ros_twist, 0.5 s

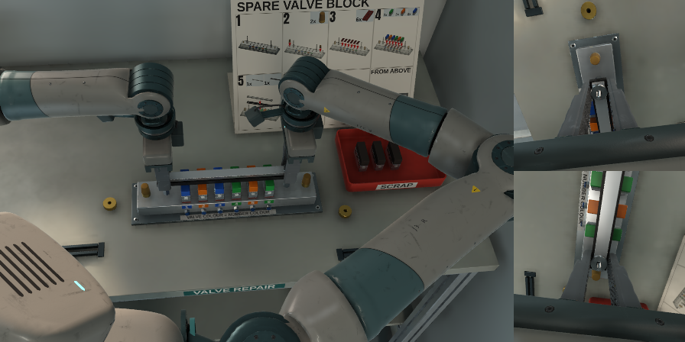R 515 -368 896, 0 0 -100, 100 -1 0, 26. L 518 -118 897, 1 0 -100, 100 -1 1, 26. Base. Camera -112 -177 1854, 55 -11 -83, -11 -99 5

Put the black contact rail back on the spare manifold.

right_twist: {linear: {x: 0.000, y: 0.000, z: 0.000}, angular: {x: 0.01, y: 0.00, z: 0.01}}
right_gripper: {position: 0.039}
left_twist: {linear: {x: -0.001, y: 0.000, z: -0.002}, angular: {x: 0.00, y: 0.00, z: 0.00}}
left_gripper: {position: 0.042}
cmd_vel: {linear: {x: 0.000, y: 0.000}, angular: {z: 0.000}}
